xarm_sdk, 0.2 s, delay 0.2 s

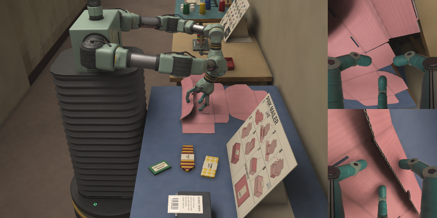R 479 -17 24, -39 0 -92, -46 86 20, 67, tips 0 -41 144, 36 21 144, -36 21 144. L 584 222 62, -1 -16 -99, 0 99 -16, 45, tips 0 30 133, 26 -15 133, -26 -15 133. Base. Camera 433 -1546 980, -7 84 -54, 100 6 -4
right.set_servo_cartesian([478.5, -17.3, 23.9, 167.9, -19.7, -147.7])
right.set_gripper_position(404)
right.move_thumb(0.0, -41.1, 144.0)
right.move_index(36.5, 21.3, 144.0)
right.move_middle(-36.1, 21.1, 144.3)
left.set_servo_cartesian([584.3, 221.8, 62.2, -170.9, -0.4, -179.8])
left.set_gripper_position(267)
left.move_thumb(0.0, 30.4, 133.0)
left.move_index(26.2, -15.2, 132.8)
left.move_middle(-26.3, -14.7, 132.6)
base.move(0.0, 0.0, 0.0)

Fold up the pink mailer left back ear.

right.set_servo_cartesian([477.8, -18.6, 7.2, 168.2, -19.9, -148.0])
right.set_gripper_position(317)
right.move_thumb(0.0, -46.4, 145.6)
right.move_index(15.3, 15.5, 140.0)
right.move_middle(-45.4, 19.9, 145.9)
left.set_servo_cartesian([593.1, 226.3, 3.4, -169.0, -0.2, -179.8])
left.set_gripper_position(271)
left.move_thumb(0.0, 30.4, 132.9)
left.move_index(26.4, -15.6, 132.9)
left.move_middle(-26.5, -14.8, 132.7)
base.move(0.0, -0.1, 0.0)
